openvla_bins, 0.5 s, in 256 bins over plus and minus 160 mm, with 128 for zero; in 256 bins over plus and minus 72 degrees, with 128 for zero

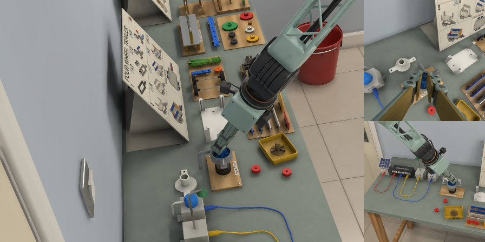R 106 62 1646, -31 52 79, 55 -58 60, 13. Camera 1196, -14 -77 -62

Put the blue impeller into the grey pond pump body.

128 128 128 128 128 128 41
